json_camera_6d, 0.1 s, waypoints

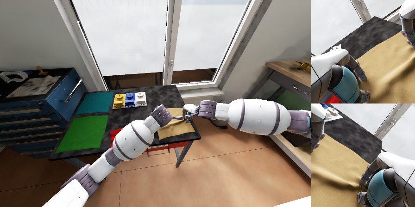R 221 110 746, 0 71 71, -15 -70 70, 18, tips 22 40 153, 30 79 154, 6 79 154. L 31 131 726, 0 70 71, 14 70 -70, 24, tips 21 -36 153, 30 -80 154, 5 -80 154. Base. Head -10 45. Camera 1426, 0 -71 -71
{"right": {"position": [0.221, 0.110, 0.746], "rotation": [-0.989, 0.108, -0.103, -0.149, -0.701, 0.698], "gripper": 0.018, "thumb": [0.022, 0.040, 0.153], "index": [0.030, 0.079, 0.154], "middle": [0.006, 0.079, 0.154]}, "left": {"position": [0.031, 0.131, 0.726], "rotation": [0.990, -0.098, 0.097, 0.138, 0.704, -0.697], "gripper": 0.024, "thumb": [0.021, -0.036, 0.153], "index": [0.030, -0.080, 0.154], "middle": [0.005, -0.080, 0.154]}, "base": [0.000, 0.000, 0.000], "head": [-0.173, 0.787]}

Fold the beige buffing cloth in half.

{"right": {"position": [0.221, 0.112, 0.747], "rotation": [-0.989, 0.104, -0.104, -0.147, -0.700, 0.699], "gripper": 0.032, "thumb": [0.022, 0.032, 0.154], "index": [0.030, 0.086, 0.155], "middle": [0.006, 0.084, 0.155]}, "left": {"position": [0.031, 0.131, 0.726], "rotation": [0.990, -0.098, 0.098, 0.138, 0.698, -0.703], "gripper": 0.026, "thumb": [0.021, -0.036, 0.153], "index": [0.030, -0.082, 0.155], "middle": [0.005, -0.081, 0.155]}, "base": [0.000, 0.000, 0.000], "head": [-0.171, 0.785]}
